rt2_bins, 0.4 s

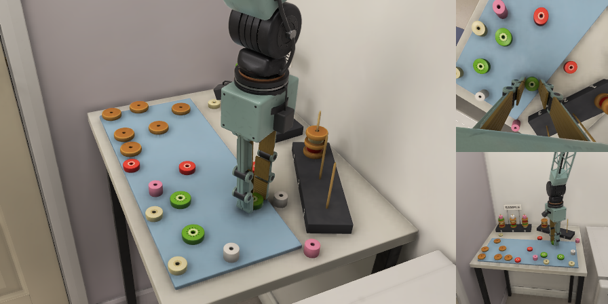R 335 -723 37, 0 0 -100, 46 -89 0, 40. Camera -300 -356 659, 73 -36 -58, -42 -91 2

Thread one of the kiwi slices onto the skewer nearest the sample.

0 128 128 133 128 128 128 197
